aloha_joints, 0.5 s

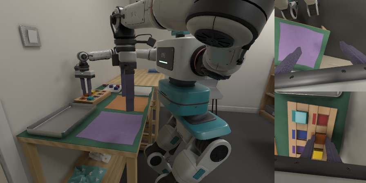R joints 95 43 -99 66 -84 86 -39, 573 -338 51, 0 0 -100, 88 -47 0, 33. L joints 116 48 -93 121 114 -95 74, 350 175 183, 0 0 -100, 0 100 0, 128. Torso joints 266. Base. Camera 403 622 357, -19 -93 -31, -98 20 -1
[2.025, 0.832, -1.620, 2.119, 1.981, -1.656, 1.296, 1.00, 1.652, 0.749, -1.724, 1.157, -1.472, 1.504, -0.684, 0.26, 0.266, 0.000, 0.000, 0.000]

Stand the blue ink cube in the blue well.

[2.025, 0.833, -1.620, 2.119, 1.982, -1.656, 1.297, 1.00, 1.665, 0.749, -1.720, 1.157, -1.469, 1.520, -0.685, 0.38, 0.266, 0.000, 0.000, 0.000]
